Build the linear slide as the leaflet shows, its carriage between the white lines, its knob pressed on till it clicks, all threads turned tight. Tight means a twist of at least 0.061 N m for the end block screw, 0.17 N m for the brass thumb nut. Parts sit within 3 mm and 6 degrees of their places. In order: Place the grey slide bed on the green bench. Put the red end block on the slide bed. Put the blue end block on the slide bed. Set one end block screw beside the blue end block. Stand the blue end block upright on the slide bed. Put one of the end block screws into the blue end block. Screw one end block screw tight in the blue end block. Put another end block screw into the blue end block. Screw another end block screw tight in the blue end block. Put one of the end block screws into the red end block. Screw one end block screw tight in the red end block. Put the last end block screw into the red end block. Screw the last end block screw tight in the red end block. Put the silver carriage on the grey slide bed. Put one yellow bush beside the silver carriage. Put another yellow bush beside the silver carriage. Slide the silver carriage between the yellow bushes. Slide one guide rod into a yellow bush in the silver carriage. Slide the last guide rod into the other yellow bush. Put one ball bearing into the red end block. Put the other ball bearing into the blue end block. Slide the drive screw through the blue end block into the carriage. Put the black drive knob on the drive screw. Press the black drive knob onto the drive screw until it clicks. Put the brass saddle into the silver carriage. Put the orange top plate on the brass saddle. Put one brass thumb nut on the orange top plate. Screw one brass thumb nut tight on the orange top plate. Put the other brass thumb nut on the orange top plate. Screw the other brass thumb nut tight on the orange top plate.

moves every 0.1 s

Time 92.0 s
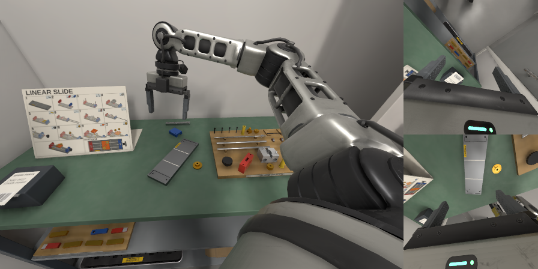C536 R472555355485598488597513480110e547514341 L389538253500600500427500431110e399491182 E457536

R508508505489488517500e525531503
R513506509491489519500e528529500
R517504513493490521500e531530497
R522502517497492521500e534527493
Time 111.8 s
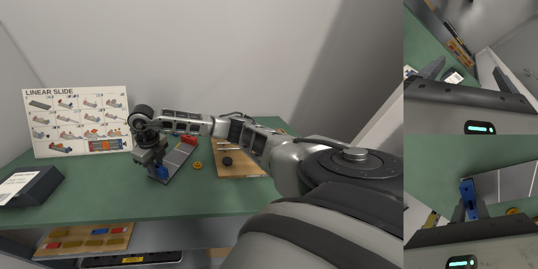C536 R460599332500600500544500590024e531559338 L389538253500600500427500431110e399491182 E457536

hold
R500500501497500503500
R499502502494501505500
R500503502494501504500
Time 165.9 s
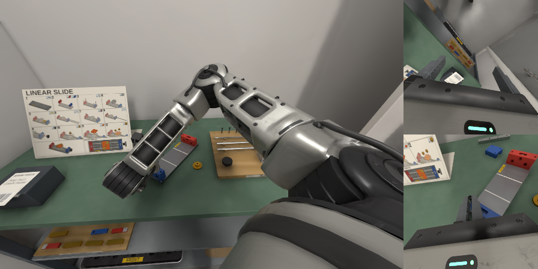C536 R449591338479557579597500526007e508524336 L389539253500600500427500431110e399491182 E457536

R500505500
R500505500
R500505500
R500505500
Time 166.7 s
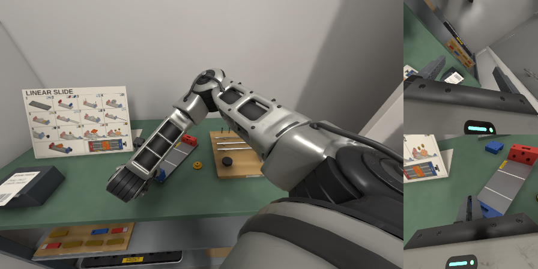C536 R449595338479557579597500526007e507527335 L389539253500600500427500431110e399491182 E457536

hold
hold
R500500500500500500510
R500500500500500500509
hold
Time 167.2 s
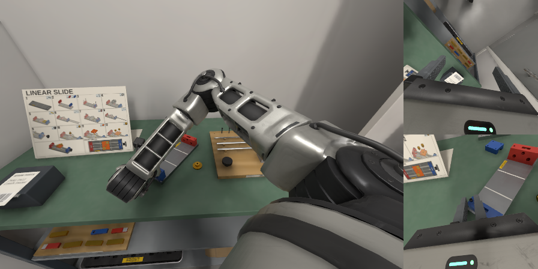C536 R449595338479557579597500526016e507527335 L389539253500600500427500431110e399491182 E457536

hold
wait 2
R500495499495500499500e504491501
R500491499489500498500
R500495501482500495500
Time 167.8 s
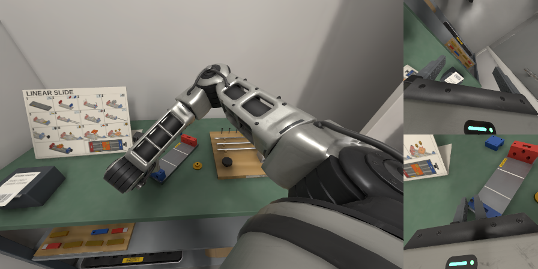C536 R449594338481566572597500526016e510524336 L389539253500600500427500431110e399491182 E457536

R500502502475500493500
R499504503471500493500
R499505502470500493500
R499507501470500493500
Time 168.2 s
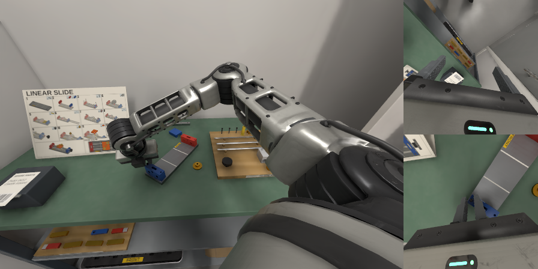C536 R449596339490592537597500525016e519524340 L389539253500600500427500431110e399491182 E457536

R500507500471500493500
R500507499473499493500
R500505498477499494500
R500503498487500497500
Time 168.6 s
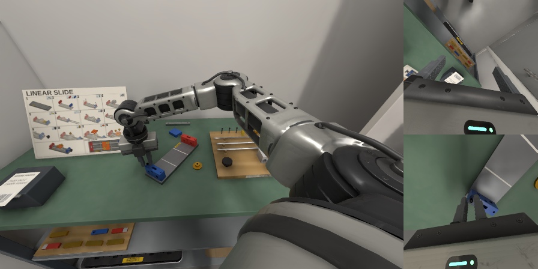C536 R449598338498600504597501526016e520529341 L389539253500600500427500431110e399491182 E457536

R501501499496500499500
hold
hold
R500501500500477500500
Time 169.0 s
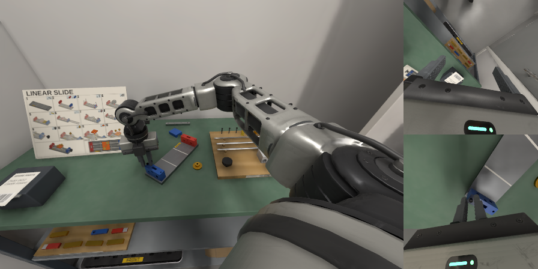C536 R449598338499600500595501530016e520530341 L389539253500600500427500431110e399491182 E457536

R500501500500453500500
R500500500501445500500
R501500500501444500500e500499500
R501500500500444500500
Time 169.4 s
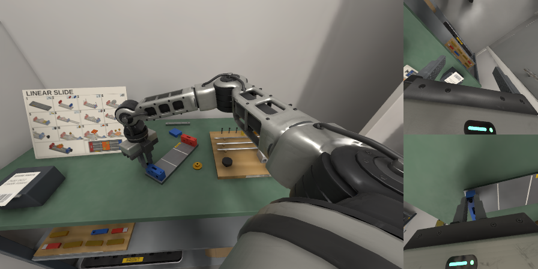C536 R449599338500600500542500591016e520530341 L389539253500600500427500431110e399491182 E457536

R500500500500444500500
R500500500500444500500
R500500500500444500500
R500500500500444500500
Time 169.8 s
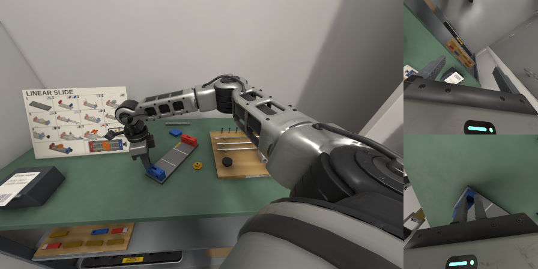C536 R449599338500600500460500592016e520531341 L389539253500600500427500431110e399491182 E457536

R500500500500444500500
R500500500500445500500e500499500
R500500500500445500500
R500500500500444500500
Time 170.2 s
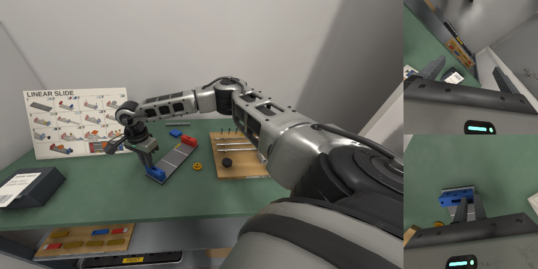C536 R449600338500600500405500532016e520532341 L389540253500600500427500432110e399491182 E457536

R500501500500444500500
R500500500500444500500
R500500500500448500484
R500500500500468500500
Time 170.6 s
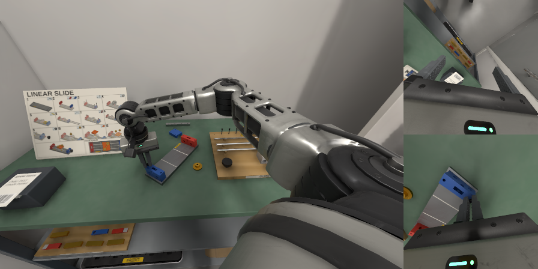C536 R449599338500600500410500456007e520533341 L389540253500600500427500431110e399491182 E457536

R500500500500489500500
R500500500500498500500
R500500500500504500500
R500500500500524500500e500496500 Le501500500
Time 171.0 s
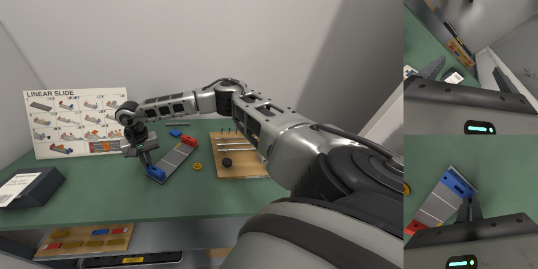C536 R449599338500600500409500459007e520533341 L389540253500600500427500431110e399491182 E457536

R500500500500546500500
R500500500500555500500
R500500500500557500500
R500500500500557500500
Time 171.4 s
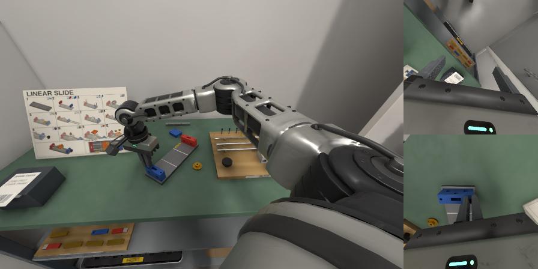C536 R449599338500600500408500539007e520532341 L389540253500600500427500431110e399491182 E457536

R500500500500557500500
R500500500500558500500e501497500
R500500500500558500500 Le500504500
R500500500501557500500e499495499
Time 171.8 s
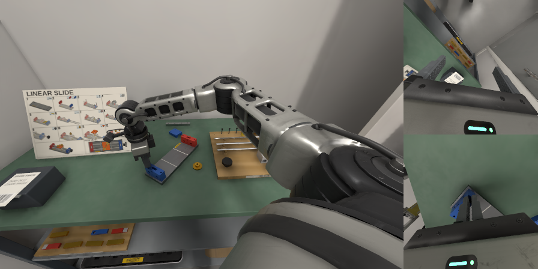C536 R449598338500600500470500595007e520531341 L389539253500600500427500431110e399490182 E457536

R500500500500557500500 Le500502500
R500500500500558500500
R500500500500558500500
R500500500500557500500
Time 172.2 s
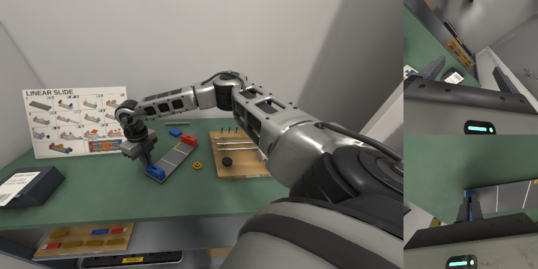C536 R449598338500600500554500584007e520529341 L389539253500600500427500431110e399491182 E457536

R500500500500557500500
R500500500500558500500
R500500500500558500500
R500500500500557500500
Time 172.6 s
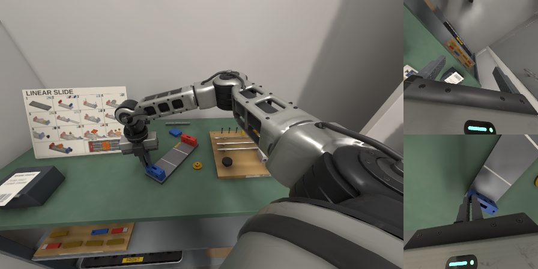C536 R449598338500600500599500513007e520529340 L389539253500600500427500431110e399491182 E457536

R500500500500557500500
R500500500500557500500
R500499500500558500500
R500499500500558500500
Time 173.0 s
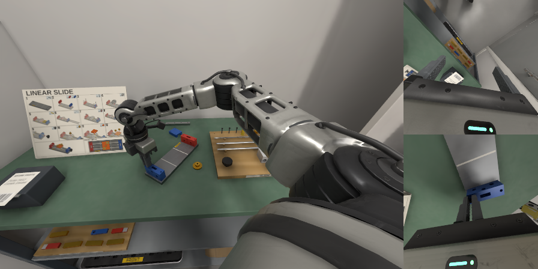C536 R449598338500600500574500433007e520528340 L389539253500600500427500431110e399491182 E457536

R500499500500553500500
R500499500500533500500
R500499500500512500500
hold
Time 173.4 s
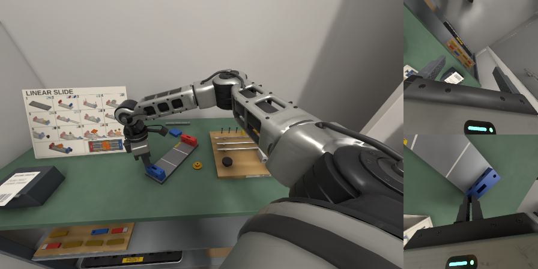C536 R449598338500600500542500409007e520528340 L389539253500600500427500431110e399491182 E457536

hold
hold
hold
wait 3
R500498500500500500510
